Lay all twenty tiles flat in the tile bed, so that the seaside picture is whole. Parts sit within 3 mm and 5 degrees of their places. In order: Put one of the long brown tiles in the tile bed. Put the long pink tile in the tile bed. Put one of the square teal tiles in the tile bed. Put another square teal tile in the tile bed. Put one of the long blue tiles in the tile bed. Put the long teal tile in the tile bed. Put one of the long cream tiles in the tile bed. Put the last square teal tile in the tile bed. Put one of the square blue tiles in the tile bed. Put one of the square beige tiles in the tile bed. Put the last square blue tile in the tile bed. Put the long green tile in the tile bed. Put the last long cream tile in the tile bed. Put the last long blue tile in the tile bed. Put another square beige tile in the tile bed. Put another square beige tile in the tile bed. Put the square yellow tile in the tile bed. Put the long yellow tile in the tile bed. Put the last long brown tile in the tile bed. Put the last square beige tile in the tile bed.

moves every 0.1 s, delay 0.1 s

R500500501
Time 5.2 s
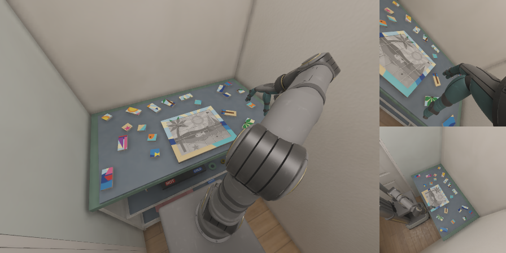C548 R565589357500600500458500591080t513490603i518589604m503590605e527548277

B499495500
B496483500
B493470500
B492466500
B494474500
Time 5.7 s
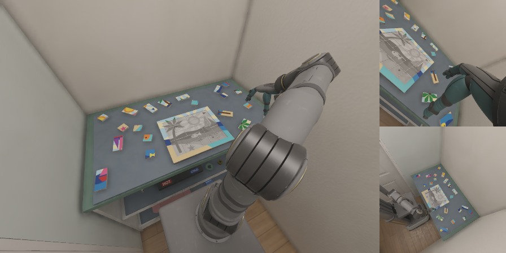C548 R567587358500600500458500591080t513490603i518589604m503590605e528546277

hold
hold
R496499500
hold
hold
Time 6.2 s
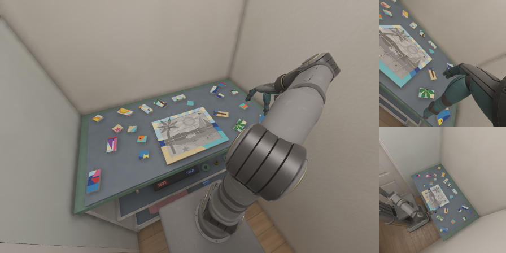C548 R564591353500600500458500591080t513490603i518589604m503590605e526550272

hold
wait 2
Ri499500500m500489500
Ri497500500m500467492
Ri496500500m501453473
Ri496500500m502461461
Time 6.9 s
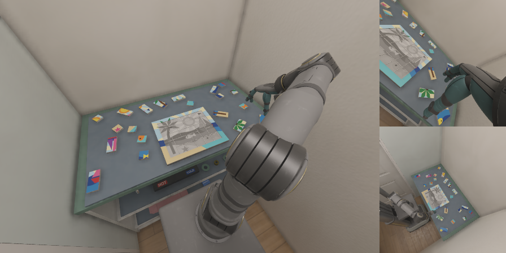C549 R562591354500600500458500591075t513490603i516589604m503566602e524550273

Rm502481467
hold
Rm500499494
hold
R499502503t500504501i500492500
R497505507499502501500t500508500i500486493m500500499
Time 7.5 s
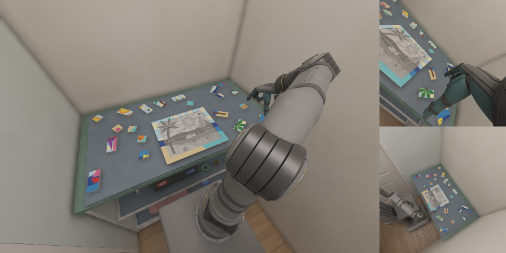C549 R562591354500600500458500591061t513489603i513589604m505537563e524550273

R493512517497506502500t500511496i500485489
R487522533495512504500t500513490i500490488
R481533548493518506500t500511487i500497494
R476545559493522508500t500508496i500497499
R474553564493524509500t500498500i500500499
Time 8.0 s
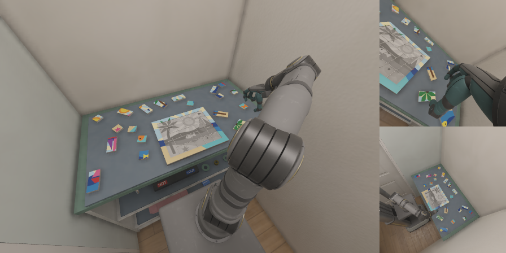C549 R558598363496600495469503595035t513506596i513570592m505537562e525550278

R473561566493524510500t500501497
R474564565494524510500t500505499i501495499m500500499
R475564562495524511500t500513498i501489498m500500497
R478559554497521509500t500500498i500501500m500500501
R484551539498516507500m500500501
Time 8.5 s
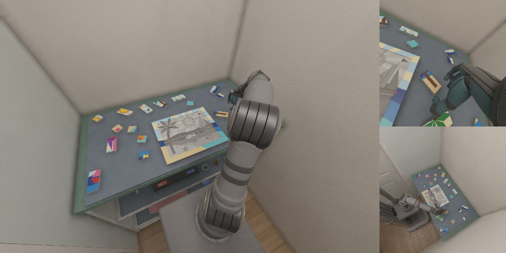C548 R549622388478597488502512599025t513513593i514564591m505537561e531556298

R490541523499510504500
R496530510t499497499
R499519504
R500510501
hold
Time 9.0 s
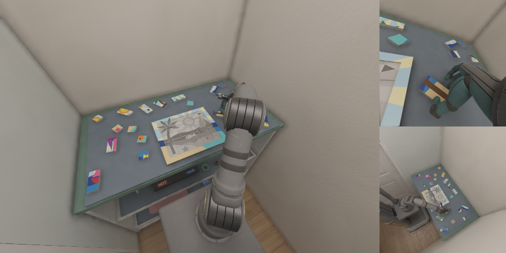C548 R544639399470595490516515597031t513509591i513569592m505537562e532563309

hold
hold
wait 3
R500502500
R500505500
R500511500
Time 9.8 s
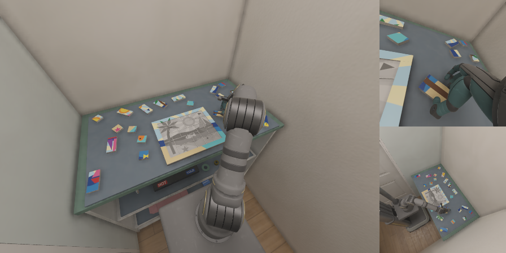C548 R544641399470595490516515598031t513509591i513569592m505537562e532563309

R500514500
R500513500
R500509500
hold
hold
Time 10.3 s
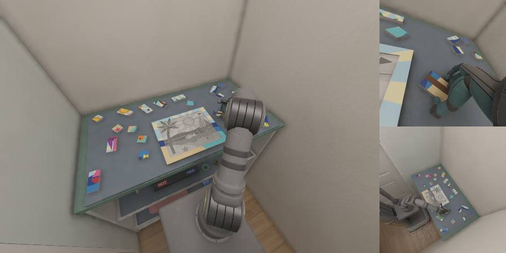C548 R544645399470595490516515598031t512509591i513569592m505537562e533564310

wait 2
Rt501506500i500495500
Rt501509500i500493500
Rt500503499i500497499
Ri500498500
Rt500500499i500497499
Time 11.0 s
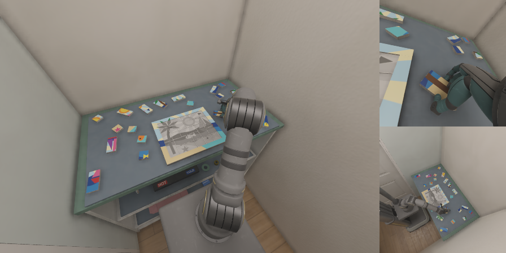C548 R544646399470595490516515598024t513514591i513565592m505537562e533564310

Rt501504500i501494499m500500498
Rt501507499i501492498m500500497
hold
R500496501t500509498i501492498m500500497
R500488501
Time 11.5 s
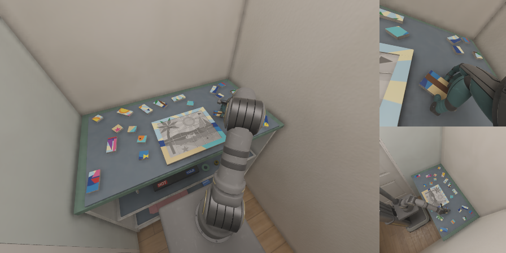C548 R544646399470595490516515598024t513513591i513563591m505537560e533564310

R497477498500501500500m500500497
R493467494501503500500
R481467483501507500500
R466477468500513500500m500500498
R452489456499519500500
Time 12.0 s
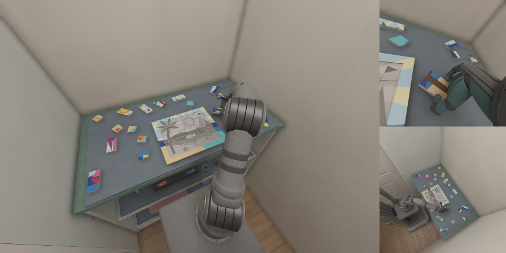C548 R542636397470595492519514597024t513514591i513564592m505537556e530560305

R445497448499522500500
R443500446500523500500m500501498
R443500447500523501500
R443500448500523501500
R442500447499523501500
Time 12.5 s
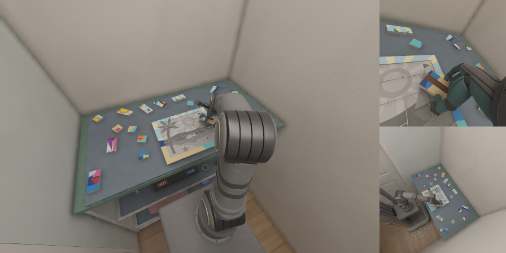C548 R520634376469595501548515586024t513514591i513564592m505538553e522550282

R440500445500524500500
R439500444500525499500
R439500444500525499500
R441503446500525500500
R446506450500522500500
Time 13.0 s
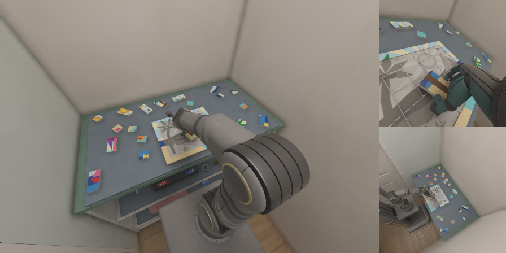C549 R492634354471595513575515564024t513514591i513564592m505538553e521550269

R459509463499517500500
R474510476499510500500
R488510489499505500500
R495508496
hold
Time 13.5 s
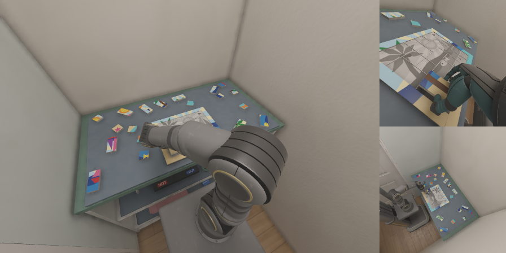C548 R478637337474595519588514545024t513514591i513564592m505538553e520550271

R500502501
hold
hold
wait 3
R500501501500501500500
R500503501
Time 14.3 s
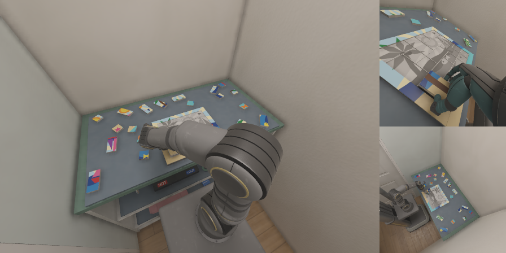C548 R478639337475595519588514545024t513514591i513564592m505538553e519550272

R500507501500502500500
R501509501
R501508501
R501505501
hold
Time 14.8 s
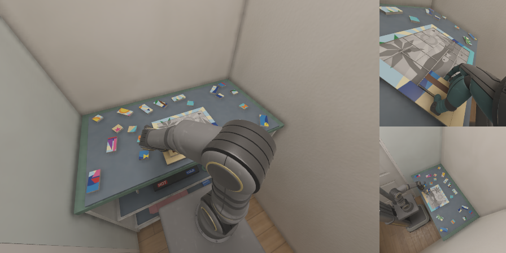C548 R478642337475595520589514543024t513514591i513564592m505538553e517550274

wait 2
R500500500t500506498i501494498
Rt500502500i500498500
Rt500499500i500501500
Rt500498500
Rt500498500i500502500
Rt499497500i499503500
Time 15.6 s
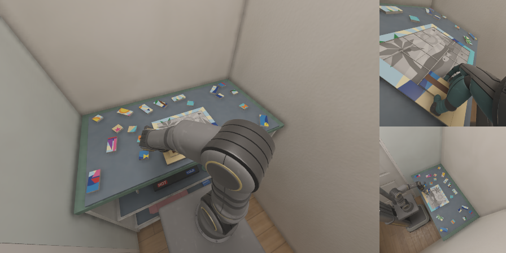C548 R478642337475595520589514543026t513513591i513565592m505538553e517550274

hold
Ri500503500m500499504
Rt501500500m500500505
Rm500500505
R500499501m500500505
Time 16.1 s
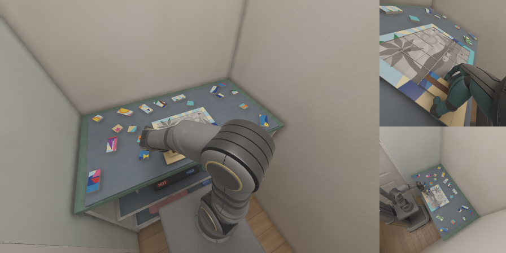C548 R478642337475595520589514543030t512510591i513568592m505537556e517550274

R500494501m500499504
R500488501m500499503
R498480501500497500500
R494476502500492499500m500500501
R485481503501481499500
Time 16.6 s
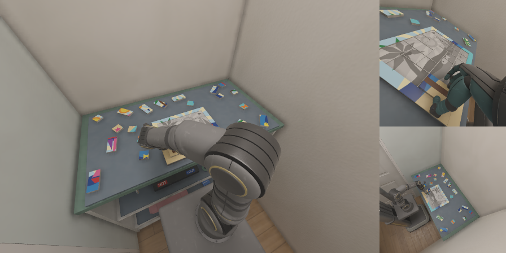C548 R477639337475595520589514544029t513510591i513569592m505536562e518550272

R475489504501471498500
R468496504502462498500
R464499504503458497500
R463500504504456498500
R462500505504455498500
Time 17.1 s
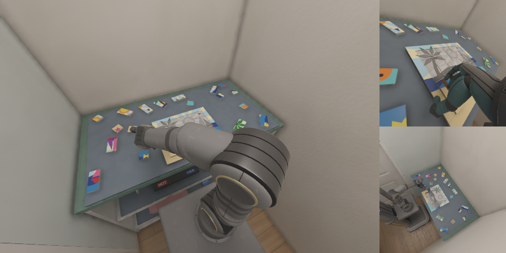C548 R467634338471595510563511577030t513510591i513569592m505537562e520550270

R462500505504455499500
R462500505504455500500
R462500505504455501500
R463500504504456501500
R466500504504460502500
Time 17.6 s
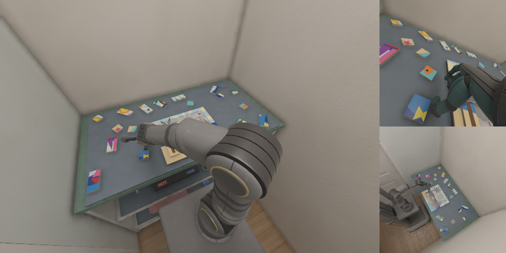C549 R446634341472596494495504600030t513510591i513569592m505537562e516550273

R470499504503465502500
R474499505503468502500
R474499505503468502500
R472500505503467502500e493506530
R468499504503464503500
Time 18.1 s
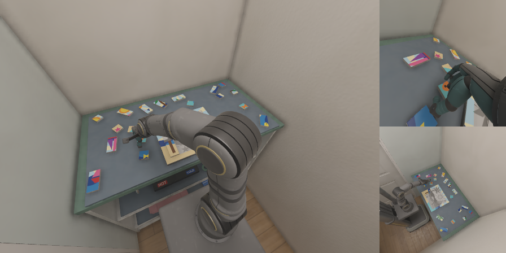C548 R436634340476596485446500584030t513510591i513569592m505537562e514551280

R465499504503460504500
R462498504502457505500
R461498504502455505500
R461499504501455505500
R461500504501454505500
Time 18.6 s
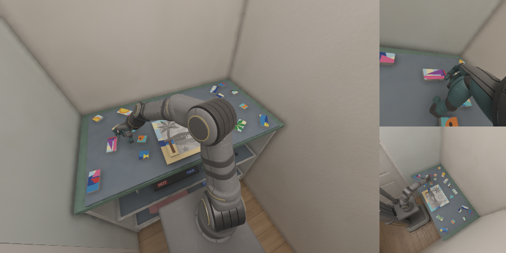C548 R421634342483595475408493538030t513510591i513569592m505537562e511558300

R462502504500456505500
R463505504500458505500
R469509504500465504500
R479513503500475503500
R489514502500485502500
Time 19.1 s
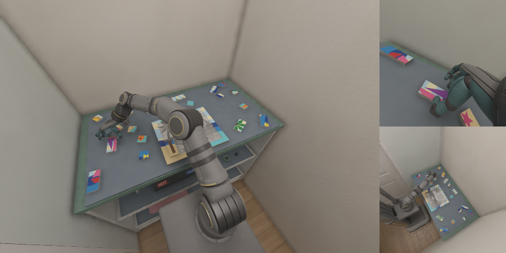C548 R405636342495595468403487477030t513510591i513569592m505537562e496580319

R496511501
R499508501
R500504500
hold
hold
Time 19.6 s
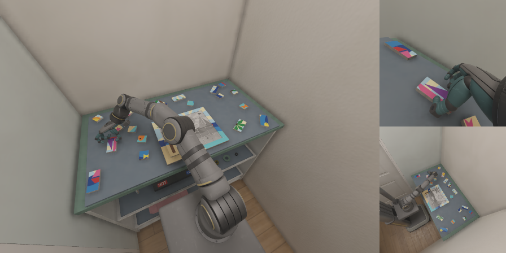C548 R403640343497595468406486468030t513510591i513569592m505537562e490590321

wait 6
R501499500
hold
hold
R501501500
R501504500
R502510500
R502514500
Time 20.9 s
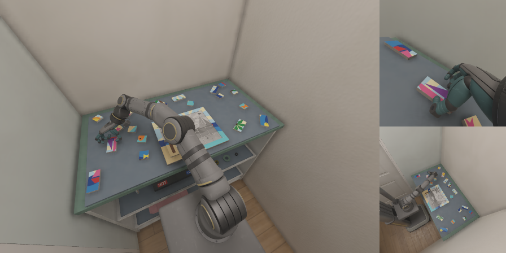C548 R404641343497595468406486469030t513510591i513569592m505537562e490590321

R501513500
R501509500
hold
hold
hold
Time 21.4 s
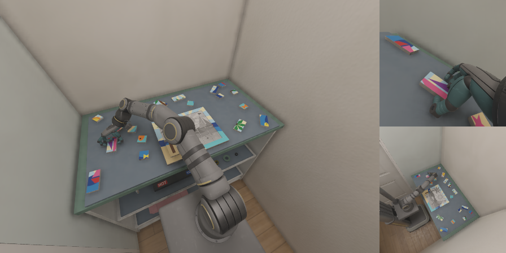C548 R404645343497595468406486469030t513510591i513569592m505537562e490591322

Rt500503500i500497500
Rt500506500i500495500
Ri500495500
Ri501495500
Rt500498499i500499499
Rt500501499i500496499m500500499
Rt500505499i501493498m500500497
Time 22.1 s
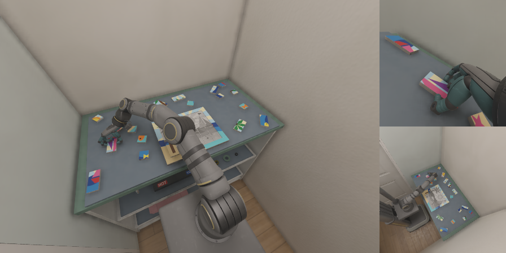C548 R404645343497595468406486469024t513513591i513564592m505537562e490591322

Rt500508499i501492498
R501498500m500500497
R501492500t501509498i501492497m500500497
R501484500i501491497
R503472502500503500500m500500497
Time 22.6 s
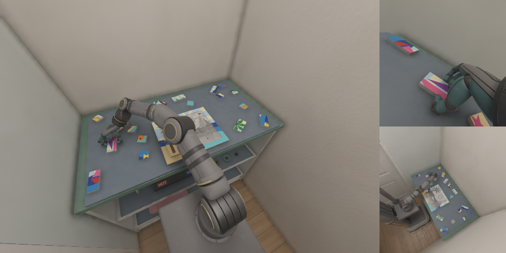C548 R404645342497595468406486469024t513514591i513564592m505537558e490591322

R508465505500508500500
R518471513499519500500
R529483521499529500500m500500498
R538494528499538500500
R544498531500542500500
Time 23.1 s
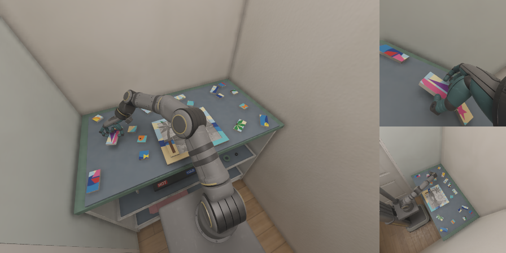C548 R410634347489594469401486492024t514514591i513564592m505537554e498580320

R548499532500544500500m500501499
R552500532500544500500
R554500531500544499500
R556500531500544499500
R558500529500544499500
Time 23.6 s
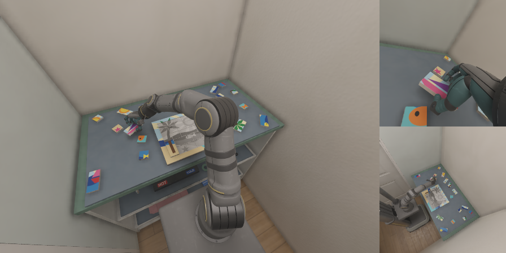C548 R428634360473594480414486549024t514514591i513564592m505538553e515562309

R561500529500544500500
R563501527500544499500
R563501525500543499500
R554500519500537499500
R543499513500529500500
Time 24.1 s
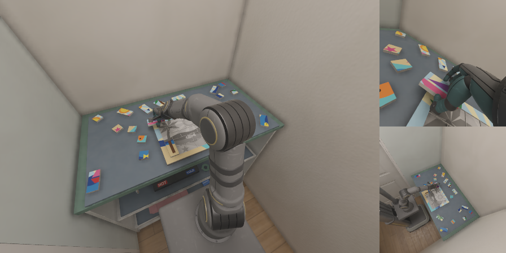C548 R456634374468595502468487594024t514514591i513564592m505538553e517554294

R535499510500523500500
R533500509500521500500
R534501509500522499500
R536500509500523499500e474502484
R536499509500523498500e472504485
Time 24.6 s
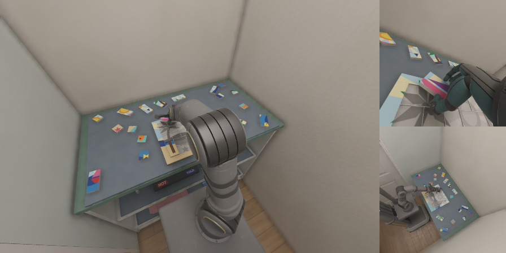C548 R471634379469594512500487599024t514514591i513564592m505538553e510552285

R540499509500525499500
R549499508500531498500
R559499507500538498500
R566498505501543498500
R567498503501544499500
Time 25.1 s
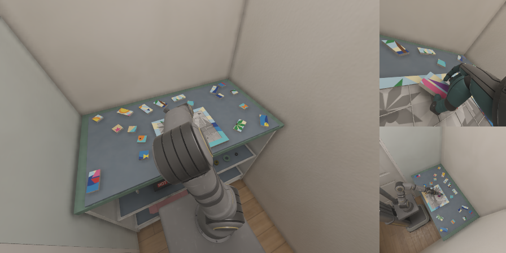C548 R493634382479595524547488588024t514514591i513564592m505538553e497556279

R564501500501543499500
R558504498500539499500
R542508498500529498500
R527509498499518498500
R512509499499509499500
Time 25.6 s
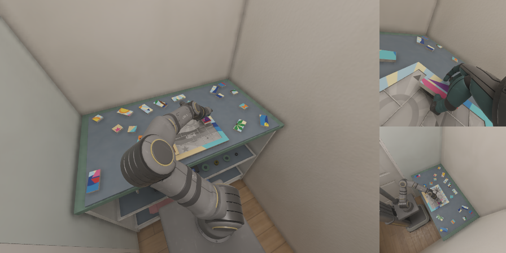C548 R519636383496594533586487549024t514514591i513564592m505538553e479568281

R505507500
hold
hold
hold
R500500500
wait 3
R500501501501499500500
R500503501
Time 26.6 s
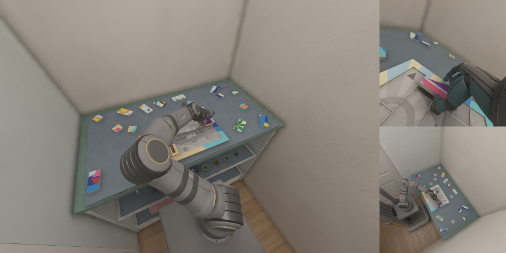C548 R521638382498595532589487545024t514514591i513564592m505538553e476571284

R500507500
R501509500501499500500
R501509500
R500506501
hold
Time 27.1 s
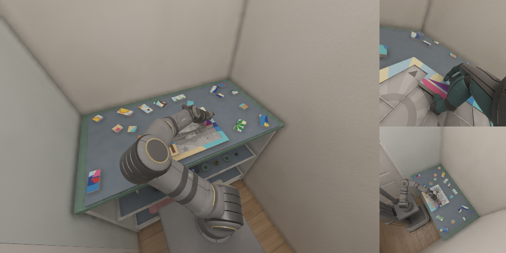C548 R520641382498594534588486546024t514514591i513564592m505538553e475572284

hold
R501500500
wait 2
Rt499509498
Rt499507498i501493498
Rt500502500i501498500
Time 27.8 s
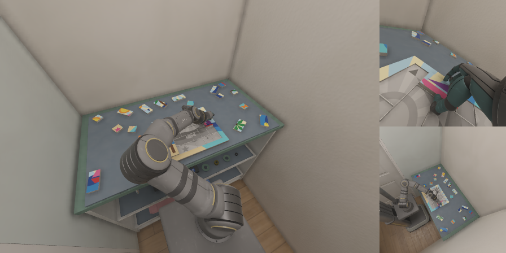C548 R520642382498594534588486546024t513514591i513564592m505538553e475572284

Rt500499500i500501500
Rt500498500i500502500
Ri499503500
Rt499497500i499503500
Rt500498500i500503500m500499503
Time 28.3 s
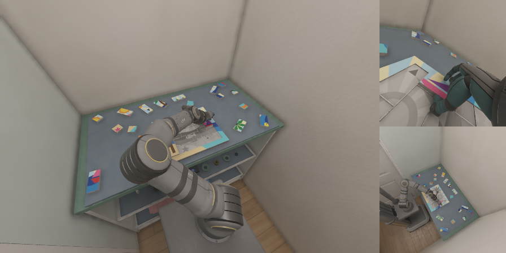C548 R520642382498594534588486546027t513512591i513566592m505538553e475572284

Rt500498500m500500505
Rm500500505
Rm500500505
Rm500499504
R501495500m500499503
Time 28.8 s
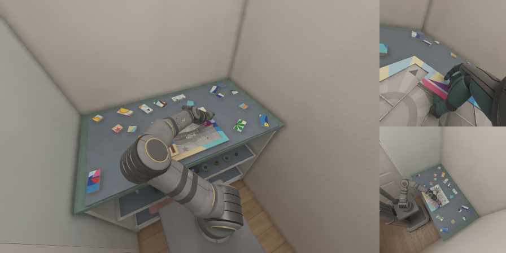C548 R520642382498594534588486546030t513510591i513568592m505537559e475572284

R501489501m500500502
R503480506500499501500
R506476513500498501500
R514480530501496501500
R522489546502495501500
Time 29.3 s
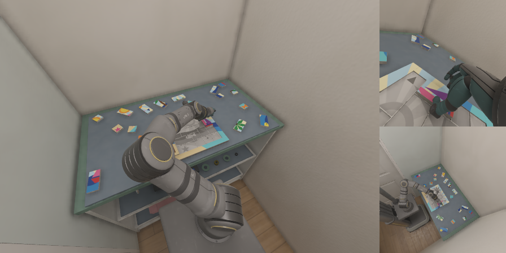C548 R521637384497594534587486547030t513510591i513568592m505537562e478570284

R529497561503493501500
R533500567503493502500
R534500569503492502500
R534500570503492503500
R534500570504491502500
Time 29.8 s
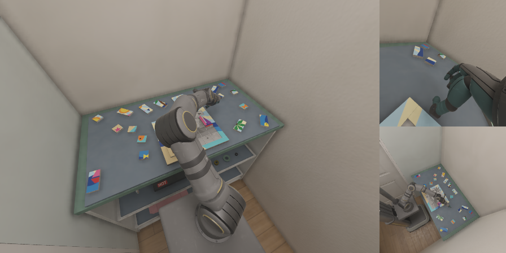C548 R532634408492593535583487554030t513510591i513568592m505537562e491570305

R534501570504492503500
R533504567504492502500
R530508562503493503500
R523512546503494502500
R515514530502496502500
